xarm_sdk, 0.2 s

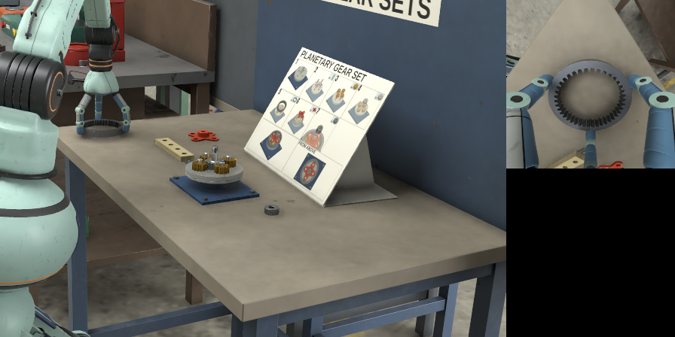R 273 439 25, 1 0 -100, 96 29 0, 118, tips 0 -68 147, 58 33 147, -58 33 147. Base. Camera -443 -1565 619, 49 82 -32, 87 -50 5
arm.set_servo_cartesian([272.8, 438.6, 25.1, 179.7, 0.2, 107.0])
arm.set_gripper_position(706)
arm.move_thumb(0.0, -67.8, 147.4)
arm.move_index(57.9, 33.1, 147.2)
arm.move_middle(-57.6, 33.2, 147.1)
base.move(0.0, 0.0, 0.0)

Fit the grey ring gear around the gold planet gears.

arm.set_servo_cartesian([272.4, 436.4, 65.1, 179.7, 0.2, 107.0])
arm.set_gripper_position(616)
arm.move_thumb(0.0, -51.8, 148.2)
arm.move_index(35.5, 20.7, 148.1)
arm.move_middle(-35.4, 20.7, 147.9)
base.move(0.0, -0.1, 0.0)
